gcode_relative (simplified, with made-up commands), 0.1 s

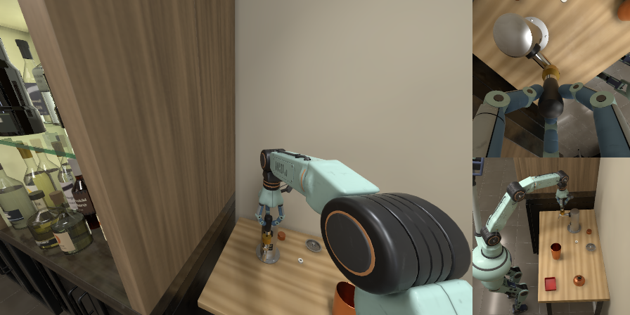R 554 67 289, 0 0 -100, -100 8 0, 24, tips 0 -20 146, 17 9 146, -18 10 146. Camera 67 207 727, 94 -3 -34, -3 -100 0

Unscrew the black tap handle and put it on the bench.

G91 G1 X0.0 Y0.0 Z0.0 A0.0 B0.0 C-1.2 S10.0
M100 (thumb) 0.0 -4.2 2.0
M100 (index) 3.6 3.4 2.5
M100 (middle) -4.1 3.5 2.5
